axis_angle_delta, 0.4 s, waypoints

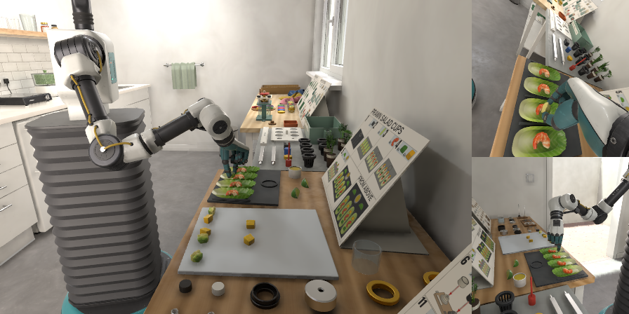R 476 -294 64, 0 0 -100, 63 77 0, 10, tips 15 29 124, 15 63 125, 7 45 63, -10 42 56, -22 41 51. Base. Camera 353 -1228 434, 14 94 -32, 99 -15 -2

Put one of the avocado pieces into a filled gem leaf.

position: 0.1 7.4 -1.4; rotation: 0.00 0.02 1.00 21.2; gripper: 0.0; thumb: 0.1 1.0 -0.3; index: 0.2 -1.0 -0.3; middle: 0.0 0.0 0.0; ring: 0.0 0.0 0.0; little: 0.1 0.0 0.1
base: 0.0 0.0 0.0
